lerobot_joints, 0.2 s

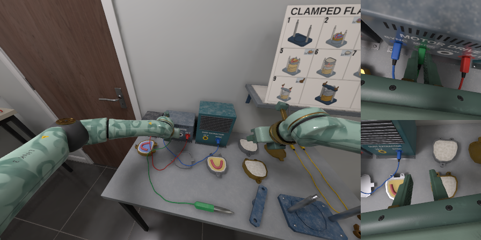R joints 101 64 -99 128 79 -80 -94, 493 -252 204, 58 6 -81, 13 -99 2, 32. L joints 83 23 -101 82 62 -67 -90, 620 103 55, 58 -5 -81, -10 -100 -1, 12. Torso joints 349. Base. Camera 142 9 557, 78 8 -63, 10 -100 0
{"right_j1.pos": 101.0, "right_j2.pos": 64.0, "right_j3.pos": -98.8, "right_j4.pos": 127.7, "right_j5.pos": 79.3, "right_j6.pos": -79.8, "right_j7.pos": -93.8, "right_grip.pos": 29, "left_j1.pos": 82.9, "left_j2.pos": 23.4, "left_j3.pos": -100.9, "left_j4.pos": 82.3, "left_j5.pos": 61.9, "left_j6.pos": -66.6, "left_j7.pos": -90.0, "left_grip.pos": 11, "t1.pos": 348.6, "forward.pos": 0.0, "left.pos": 0.0, "turn_left.pos": 0.0}

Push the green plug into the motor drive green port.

{"right_j1.pos": 100.8, "right_j2.pos": 63.7, "right_j3.pos": -98.8, "right_j4.pos": 126.8, "right_j5.pos": 79.4, "right_j6.pos": -79.3, "right_j7.pos": -94.4, "right_grip.pos": 29, "left_j1.pos": 82.7, "left_j2.pos": 22.1, "left_j3.pos": -100.5, "left_j4.pos": 78.7, "left_j5.pos": 61.3, "left_j6.pos": -64.6, "left_j7.pos": -91.9, "left_grip.pos": 0, "t1.pos": 348.4, "forward.pos": 0.3, "left.pos": 0.0, "turn_left.pos": 0.0}
